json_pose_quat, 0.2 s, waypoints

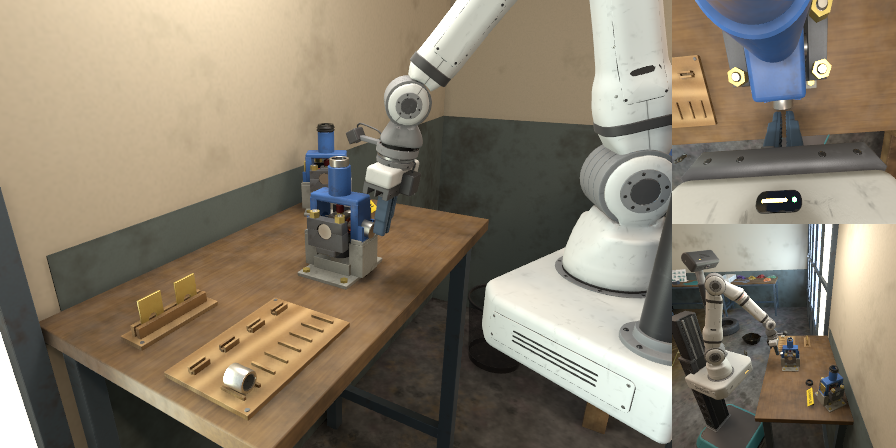R 337 262 105, 16 7 -98, 38 -93 -1, 6. Base. Camera -253 770 407, 77 -53 -36, -57 -82 -2
{"arm": {"position": [0.337, 0.262, 0.105], "rotation": [0.020, -0.978, -0.192, -0.086], "gripper": 0.006}, "base": [0.000, 0.000, 0.000]}

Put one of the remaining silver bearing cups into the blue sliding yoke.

{"arm": {"position": [0.353, 0.268, 0.107], "gripper": 0.008}}
